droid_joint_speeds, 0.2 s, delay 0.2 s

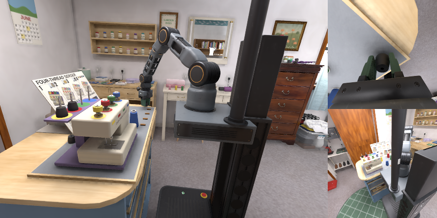R joints 44 50 95 -1 34 -9, 406 -360 49, 0 0 -100, -56 -83 0, 33. Torso joints 579. Base. Camera 179 744 406, 8 -94 -33, -99 -10 5

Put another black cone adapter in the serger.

[-0.33, -0.49, 0.31, -0.03, 0.20, 0.14, 0.77, 0.000, 0.000, 0.000, 0.00]
